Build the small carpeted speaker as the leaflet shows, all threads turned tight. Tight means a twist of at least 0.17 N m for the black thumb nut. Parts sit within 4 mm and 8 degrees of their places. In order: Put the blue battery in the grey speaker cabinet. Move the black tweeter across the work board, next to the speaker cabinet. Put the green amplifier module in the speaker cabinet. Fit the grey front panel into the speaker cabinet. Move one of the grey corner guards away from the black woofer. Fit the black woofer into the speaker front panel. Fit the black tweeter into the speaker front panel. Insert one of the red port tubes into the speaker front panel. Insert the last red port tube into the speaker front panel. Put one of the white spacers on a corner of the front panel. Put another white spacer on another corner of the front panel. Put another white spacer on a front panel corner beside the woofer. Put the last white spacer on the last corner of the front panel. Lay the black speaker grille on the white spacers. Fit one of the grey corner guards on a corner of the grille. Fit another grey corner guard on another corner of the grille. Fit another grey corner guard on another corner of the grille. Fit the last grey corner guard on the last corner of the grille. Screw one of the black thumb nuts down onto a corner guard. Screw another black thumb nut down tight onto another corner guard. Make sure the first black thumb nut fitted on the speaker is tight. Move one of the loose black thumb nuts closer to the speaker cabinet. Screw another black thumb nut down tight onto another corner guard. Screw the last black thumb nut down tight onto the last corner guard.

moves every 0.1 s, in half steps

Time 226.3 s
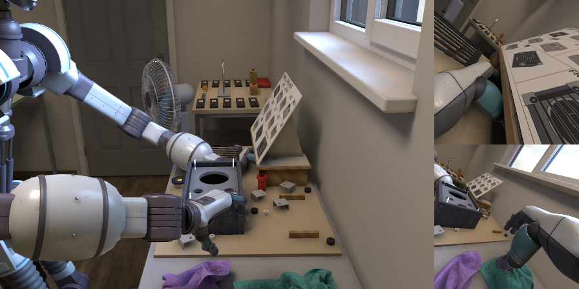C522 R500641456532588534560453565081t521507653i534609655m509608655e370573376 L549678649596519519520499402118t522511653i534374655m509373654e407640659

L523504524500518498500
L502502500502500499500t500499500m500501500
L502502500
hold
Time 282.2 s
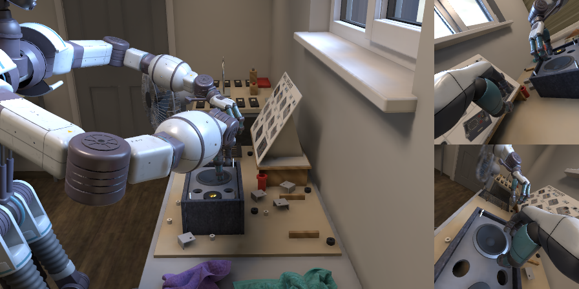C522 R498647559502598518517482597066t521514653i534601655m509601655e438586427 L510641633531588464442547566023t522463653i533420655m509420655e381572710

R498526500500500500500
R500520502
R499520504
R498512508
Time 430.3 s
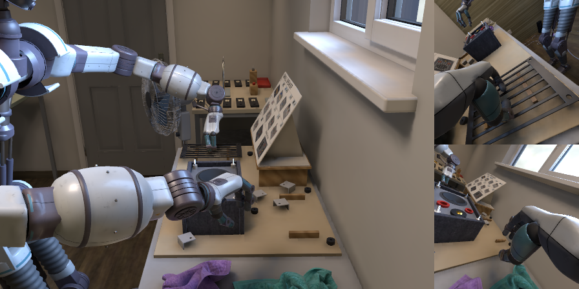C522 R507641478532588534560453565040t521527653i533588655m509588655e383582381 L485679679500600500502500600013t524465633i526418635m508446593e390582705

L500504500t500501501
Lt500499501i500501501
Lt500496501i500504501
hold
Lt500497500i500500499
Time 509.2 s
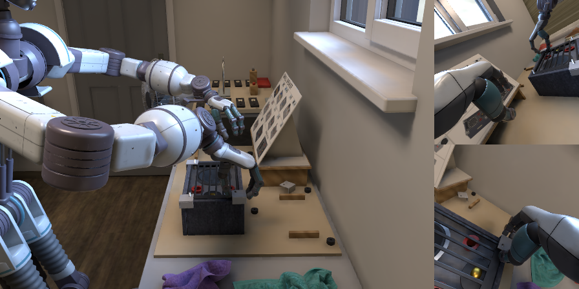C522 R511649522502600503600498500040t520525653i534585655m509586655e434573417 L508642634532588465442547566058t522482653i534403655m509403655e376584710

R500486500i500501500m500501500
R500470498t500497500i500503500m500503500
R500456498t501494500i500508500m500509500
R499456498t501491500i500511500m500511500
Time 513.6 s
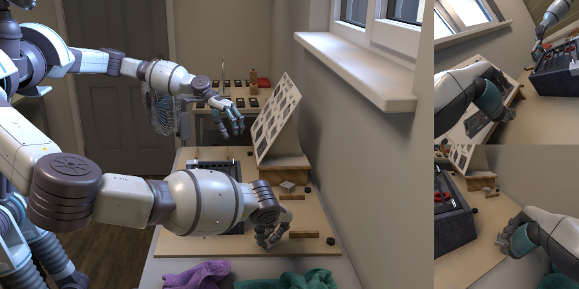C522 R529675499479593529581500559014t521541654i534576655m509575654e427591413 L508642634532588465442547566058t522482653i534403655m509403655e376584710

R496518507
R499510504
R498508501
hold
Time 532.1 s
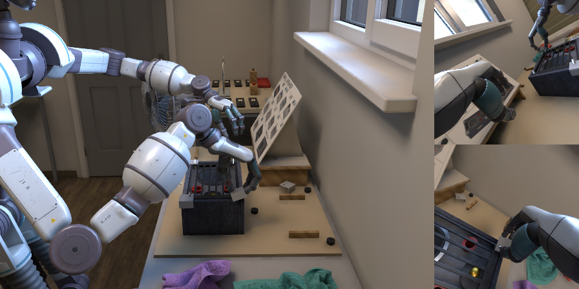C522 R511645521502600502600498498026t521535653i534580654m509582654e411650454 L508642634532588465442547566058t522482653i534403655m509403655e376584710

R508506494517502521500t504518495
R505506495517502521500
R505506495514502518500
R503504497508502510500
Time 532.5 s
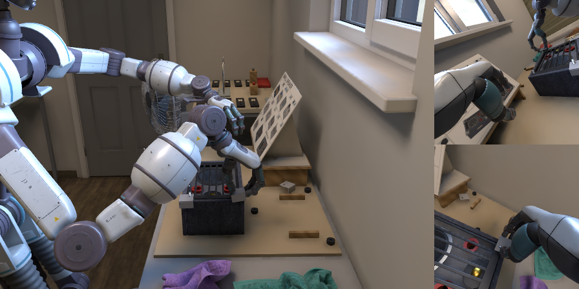C522 R511646520487598514599514497026t522535653i534580654m509582654e413650457 L508642634532588465442547566058t522482653i534403655m509403655e376584710

R500502498503500503500
hold
hold
R500502502
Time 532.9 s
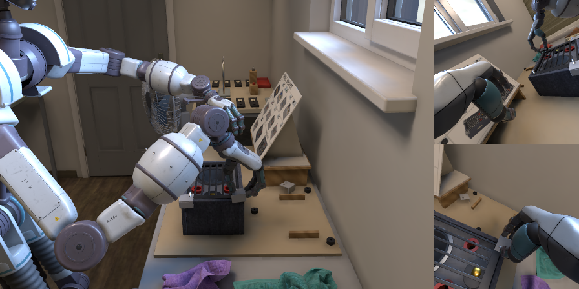C522 R512646520486598516599515497026t522535653i534580654m509582654e413650457 L508642634532588465442547566058t522482653i534403655m509403655e376584710

R500506502
R500508500501500502500
R500508498503500505500
R500510498505500505500
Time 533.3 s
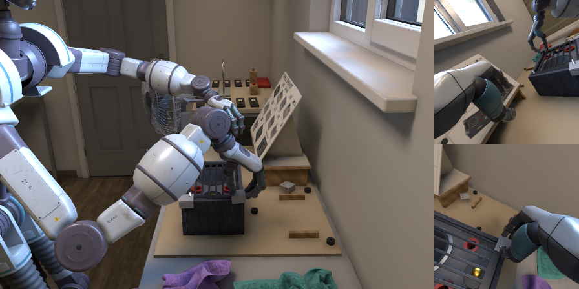C522 R512648520484597517599517497026t522535653i534581654m509582654e413650457 L508642634532588465442547566058t522482653i534403655m509403655e376584710

R500512498508502508500
R500514498510502511500
R502512499508500510500
R500508498504500507500
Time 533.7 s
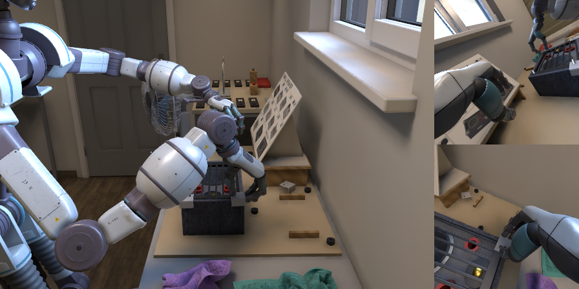C522 R512650520478595522597523498026t522535653i534581654m509582654e412651459 L508642634532588465442547566058t522482653i534403655m509403655e376584710

hold
hold
Rt502514496i499494498m500494498
Rt501505499i500498500m500498500
Rt500499500i500501500m500501500
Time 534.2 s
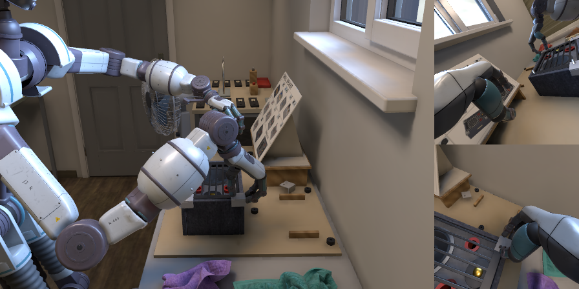C522 R512650520477594523597524498027t522535653i534581655m509583654e413650459 L508642634532588465442547566058t522482653i534403655m509403655e376584710

hold
Rt500498500i500501500m500501500
Rm500501500
Rt500496500i500503500m500503500
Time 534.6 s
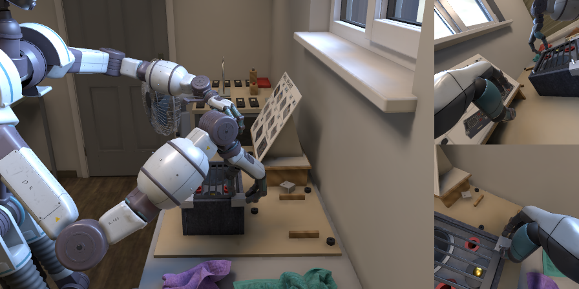C522 R512650520477594523597525498030t522534653i534583655m509585654e413651459 L508642634532588465442547566058t522482653i534403655m509403655e376584710

Rt500492500i500507500m500507500
Rt500490500i500510500m500511500
Rm500507500
Ri500504500m500502500
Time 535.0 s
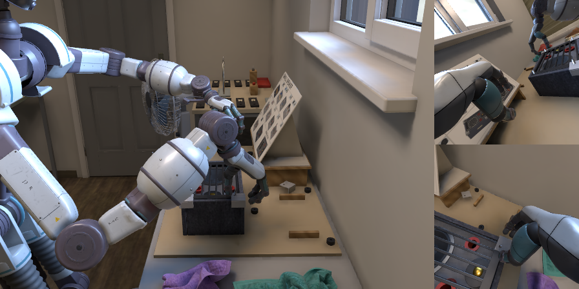C522 R512650520477594523597525498049t522524653i534593655m509595654e413651459 L508642634532588465442547566058t522482653i534403655m509403655e376584710

hold
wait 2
R500498500
R500484500
R500468500
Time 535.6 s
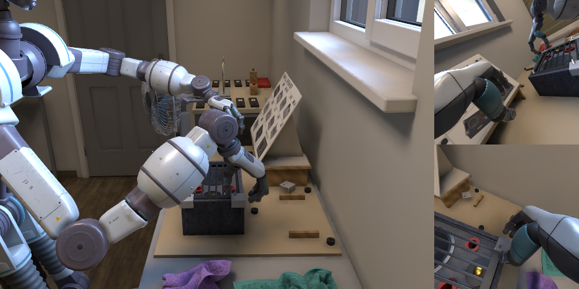C522 R512648520477594523597525498050t522523653i534593655m509593654e413650459 L508642634532588465442547566058t522482653i534403655m509403655e376584710

R502456500
R500456500
R500468500
R500486500
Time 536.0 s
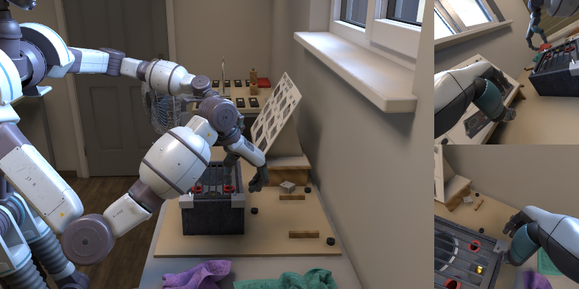C522 R512641520477594523597524498050t522523653i534593655m509593654e417647459 L508642634532588465442547566058t522482653i534403655m509403655e376584710

hold
hold
hold
Re503490480
Re509472449
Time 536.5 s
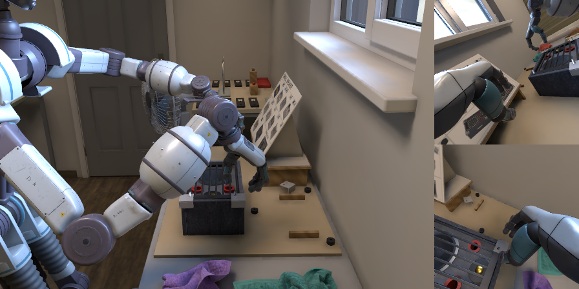C522 R512641520477594523597525498050t522523653i534593655m509593654e417646458 L508642634532588465442547566058t522482653i534403655m509403655e376584710

Re512458429
Re512452427
Re511448431
Re511444433
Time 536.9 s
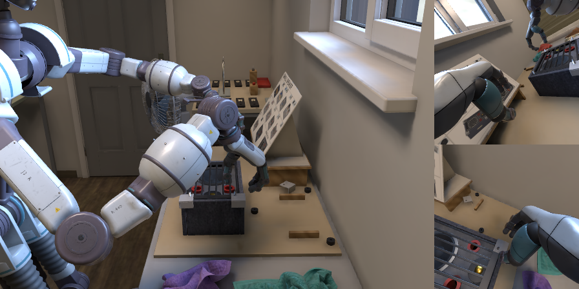C522 R512641520477595522597524498050t522523653i534593655m509593654e420636443 L508642634532588465442547566058t522482653i534403655m509403655e376584710

Re512442435
Re511440439
Re512438445
Re511434449
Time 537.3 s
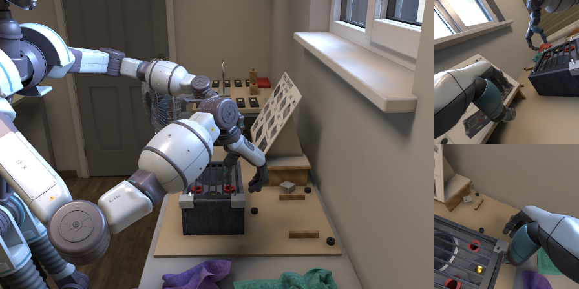C522 R512640520477595522597524498050t522523653i534593655m509593654e423624431 L508642634532588465442547566058t522482653i534403655m509403655e376584710

Re510434451
Re511432455
R500500500e510432459
Re511432466
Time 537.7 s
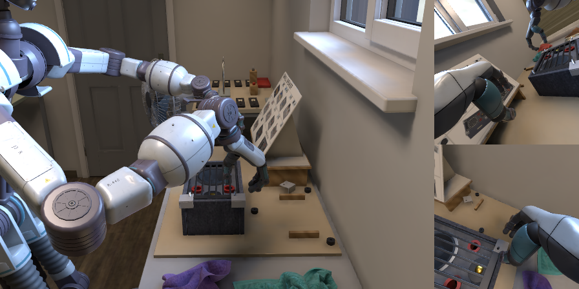C522 R512640520477595523597524498050t522523653i534593655m509593654e426609422 L508642634532588465442547566058t522482653i534403655m509403655e376584710

Re510432469
Re511430472
Re510430476
R500500498e509434480
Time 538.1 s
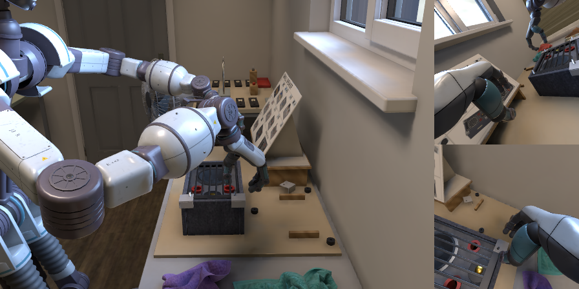C522 R512641520477594523597525498050t522523653i534593655m509593654e428595416 L508642634532588465442547566058t522482653i534403655m509403655e376584710

Re505452487
hold
hold
hold
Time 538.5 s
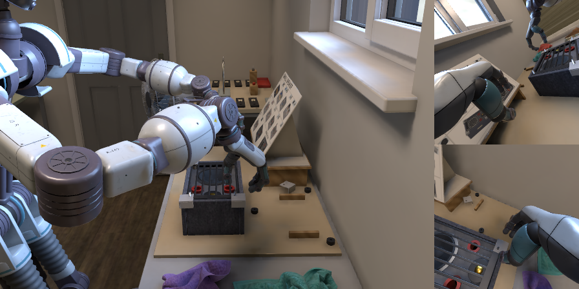C522 R512640520477594523597525498050t522523653i534593655m509593654e429589415 L508642634532588465442547566058t522482653i534403655m509403655e376584710

R519506521502498499500t500497501i500502500m500502501
R542512547503496497500t500496501i500503500m500503501
R561518569505494495500t500497500m500503500
R575518580506494493500e548514574
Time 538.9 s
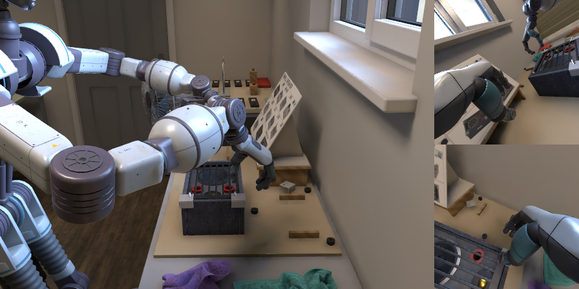C522 R519642528478594525597523501056t521520654i534596655m509596655e434591423 L508642634532588465442547566058t522482653i534403655m509403655e376584710

R580518584508492492500e548512580
R582514586511490490500e545514583
R580516584511490490500
R580518586511490488500
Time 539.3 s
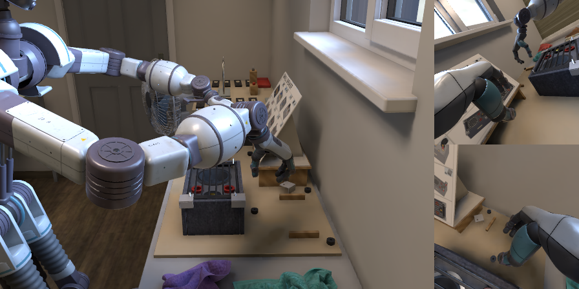C522 R536646546480593529598518509057t521520653i534596655m509597654e444594441 L508642634531588465442547566058t522482653i534403655m509403655e376584710

R582520586511490488500
R579524588513490491500
R577530587513490491500e529514606
R571538586510492492500
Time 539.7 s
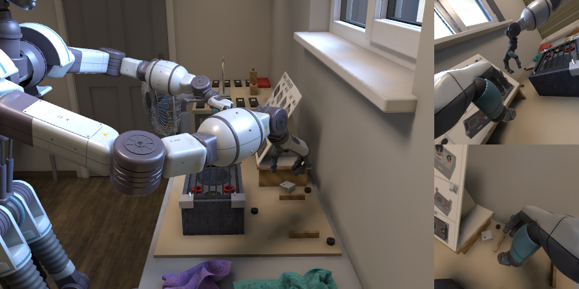C522 R553651565482592536598512519057t521519653i534596655m509597654e451598463 L508642634532588465442547566058t522482653i534403655m509403655e376584710

R554550579508494492500
R534562570508496494500
R515560549
R501548529501500496500
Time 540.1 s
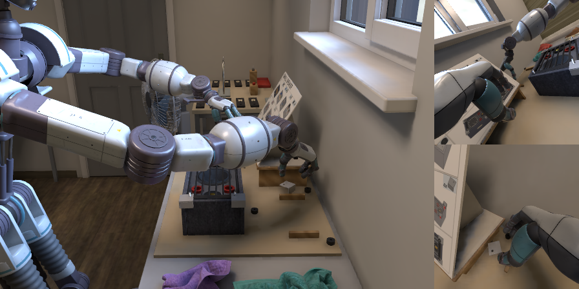C522 R561662580483590540597509523057t521519653i534596655m509597654e453602483 L508642634531588465442547566058t522482653i534403655m509403655e376584710

R497530512
R497514503
hold
hold
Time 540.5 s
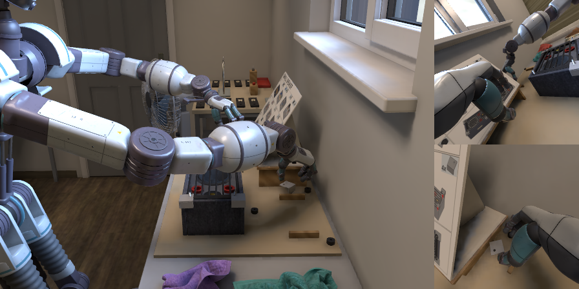C522 R561666581484591539597507523057t521519653i534596655m509597654e452604485 L508642634532588465442547566058t522482653i534403655m509403655e376584710

hold
R499512506500500498500
R495524511501500496500
R492532515
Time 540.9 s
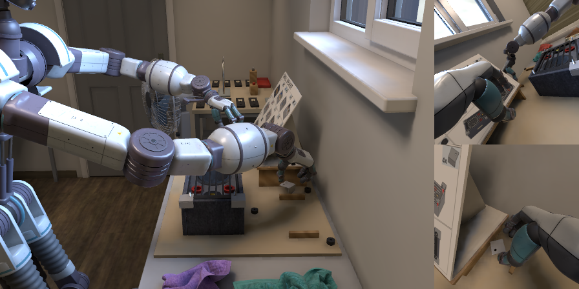C522 R560669582485591540597506523057t521519653i534596655m509597654e452606485 L508642634532588465442547566058t522482653i534403655m509403655e376584710

R494528515
R497526514e499506512
R497528514e499506514
R495528511e497508514
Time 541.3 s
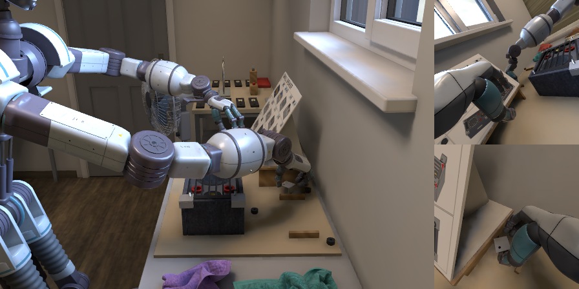C522 R559675585486591540597506523057t521519653i534596655m509597654e451608488 L508642634531588465442547566058t522482653i534403655m509403655e376584710

R495520511500498498500
R499512506
R500508502500500500500
R500502498
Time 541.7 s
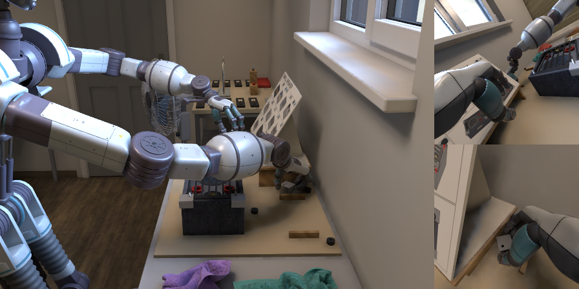C522 R559678587486591540597505523056t521519653i534596655m509596654e451609490 L508642634532588465442547566058t522482653i534403655m509403655e376584710

hold
Rt500502500i500498500m500499500
Rt500506500i500495500m500495500
Ri500495500
Ri500495500
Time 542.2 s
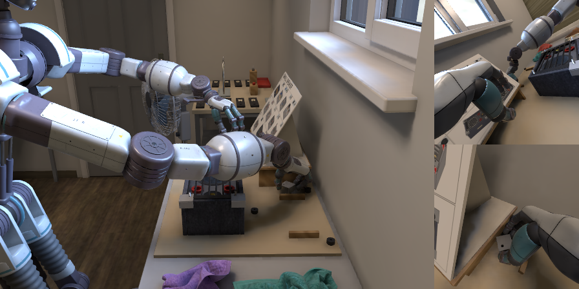C522 R559678587486591540597505523049t521524653i534592655m510594654e451609490 L508642634532588465442547566058t522482653i534403655m509403655e376584710

Rt500504500i500495500m500495500
Ri500495500
Rt500499500i500494500m499495500
Ri499500500m499495500
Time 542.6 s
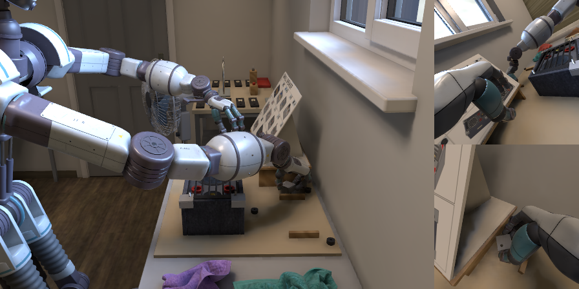C522 R559678587486591540597505523044t521525653i534587655m510591654e451609490 L508642634532588465442547566058t522482653i534403655m509403655e376584710

Rm499495500
R500500500m500495500
R499494496m500495500
R498484491m500494500
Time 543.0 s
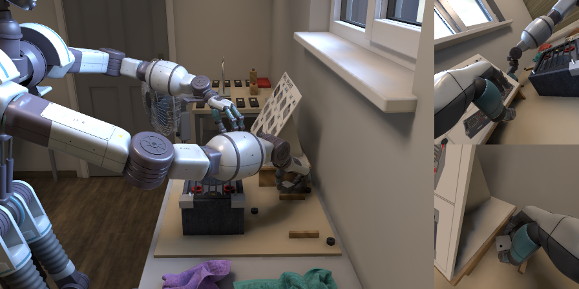C522 R559678586486591540597505523043t521524653i533588655m509586655e451609489 L508642634532588465442547566058t522482653i534403655m509403655e376584710

R499476489m500494500
R499472489m500494500
R499478489m500494500
R499480489m500494500
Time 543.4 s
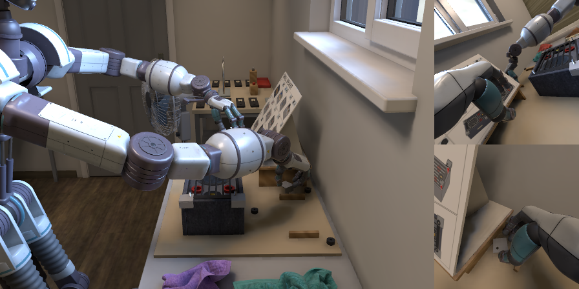C522 R559672584486591540597505523039t521524653i533588655m509579655e451608485 L508642634532588465442547566058t522482653i534403655m509403655e376584710

R500488494m500494500
R500494498m500494500
Rm500494500
Rm500494500
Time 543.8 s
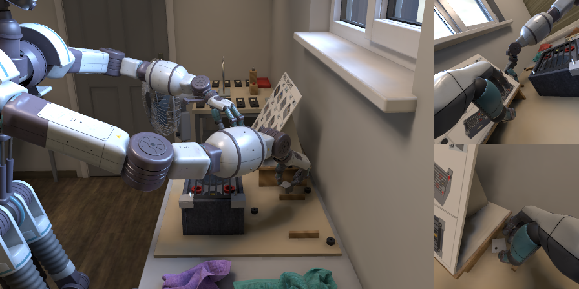C522 R558671583486591540597505523035t521524653i533588655m509571655e451607483 L508642634532588465442547566058t522482653i534403655m509403655e376584710

Rm500494500
Rt500503500i500498500m500499499
Rt500508499i500496499m500498498
Rt500505500i500496500m500498500
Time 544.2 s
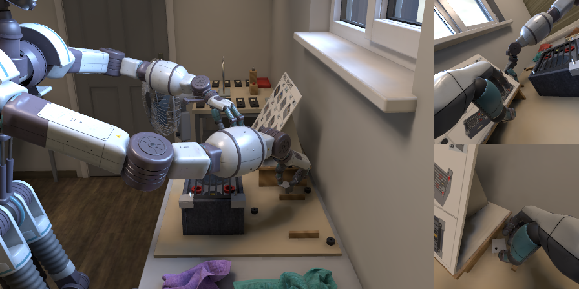C522 R559671583486591540597505523029t521527653i533587655m509567654e451607484 L508642634532588465442547566058t522482653i534403655m509403655e376584710

Rt500506500i500495500
Rt500504500
Rt500505500i500495500
Rt500505500i500495500
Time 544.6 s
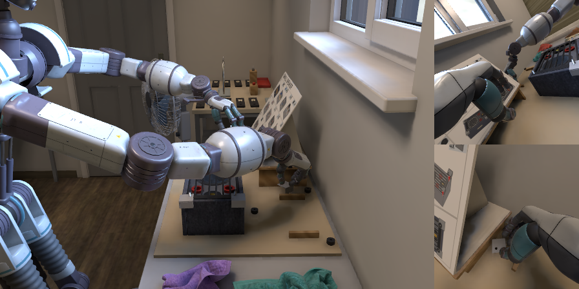C522 R559671583486591540597505523019t522533653i533581655m509565655e451607484 L508642634532588465442547566058t522482653i534403655m509403655e376584710

Rt500505500i500495500
Rt500505500i500495500
Rt500504500i500495500
Rt500504500i500495500
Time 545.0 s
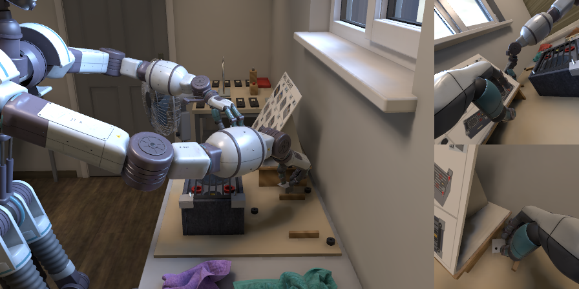C522 R559671583486591540597505523010t522539653i533575655m509565655e451607484 L508642634532588465442547566058t522482653i534403655m509403655e376584710

Rt500504500i500494500
Rt499504500i500494500
Rt499504501i500494500
Rt500502500i500499500m500506500
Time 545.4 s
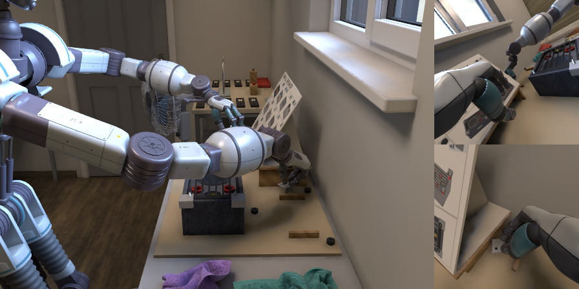C522 R559671583486591540597505523002t521544653i533568655m509565655e451607484 L508642634532588465442547566058t522482653i534403655m509403655e376584710

Rt500498500i500506500m500510500
R502500500500498500500t500493500i500511500m500512500
R502500499500496500500t500490500i500513500m500512500
R502498499498496500500t500489500i500512500m500511500
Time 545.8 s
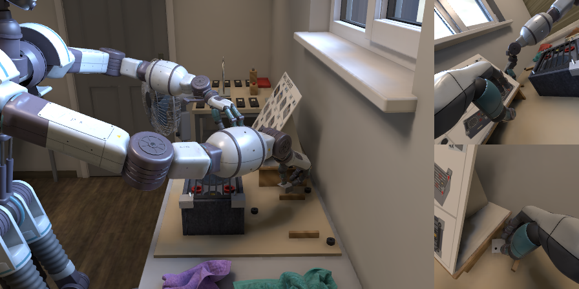C522 R559671583485591540597505525018t521539653i533577655m509577655e451607484 L508642634532588465442547566058t522482653i534403655m509403655e376584710

R502498500498496500500t500489500i500511500m500511500
R502498500t500489500i500511500m500511500
R502500499500498500500t500489500i500510500m500510500
R502500499498496500500
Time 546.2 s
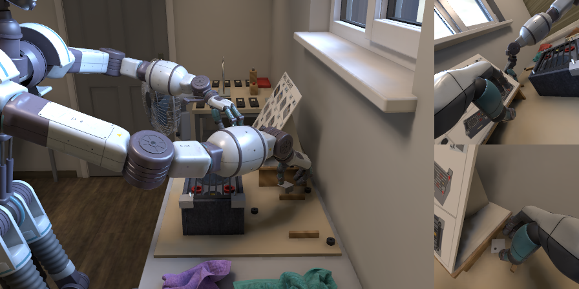C522 R559671583485591538596505527045t521526653i533591655m509591655e452607485 L508642634532588465442547566058t522482653i534403655m509403655e376584710

hold
R502500499498496501500
hold
R502498499500496500500
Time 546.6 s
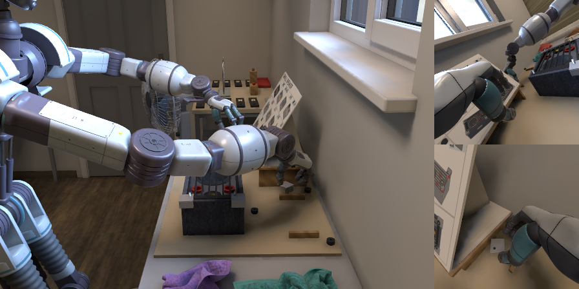C522 R560671582483591537595506529052t521521653i533594655m509594655e452606487 L508642634532588465442547566058t522482653i534403655m509403655e376584710

R500500500500496500500
R502500499498496500500
hold
R502500500498496500500
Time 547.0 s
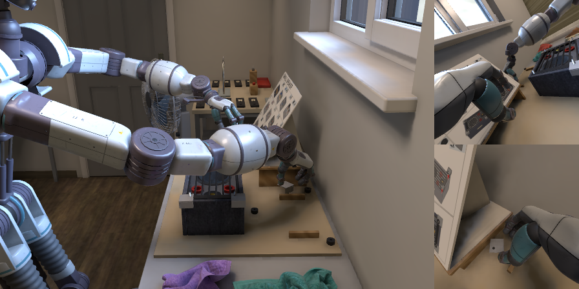C522 R560670582483592536595506532052t521521653i533594655m509594655e452605487 L508642634532588465442547566058t522482653i534403655m509403655e376584710

hold
R500500500
hold
hold
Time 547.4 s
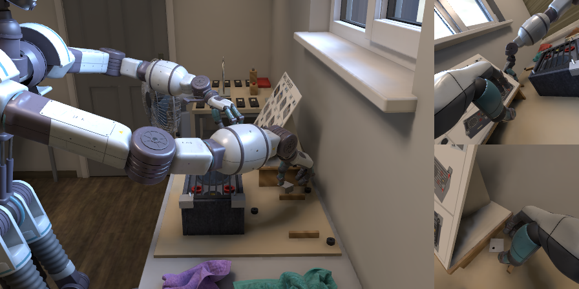C522 R560670582482592535594506533052t521521653i533594655m509594655e452605488 L508642634532588465442547566058t522482653i534403655m509403655e376584710

R499510504
R496518507
R495524511
R496522509
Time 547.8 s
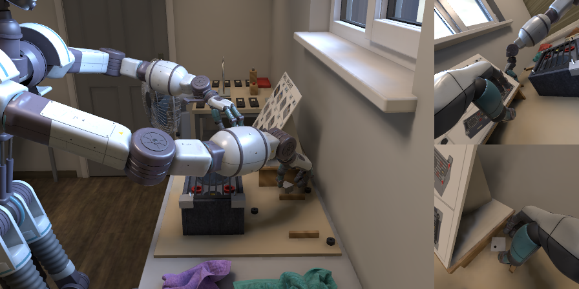C522 R559674583482592535594506533052t521521653i533594655m509594655e452607490 L508642634532588465442547566058t522482653i534403655m509403655e376584710

R496522507
R497520505
R497512503
hold
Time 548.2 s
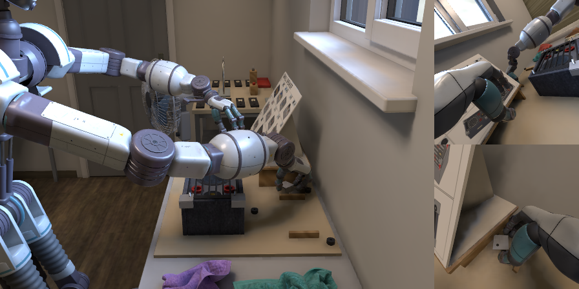C522 R559677585482592535594506533052t521521653i533594655m509594655e451608492 L508642634532588465442547566058t522482653i534403655m509403655e376584710

hold
Rt500503500i500498500m500498500
Rt500506500i500494500m500495500
Rt500506500m500495500
Rt500505500i500494500m500495500
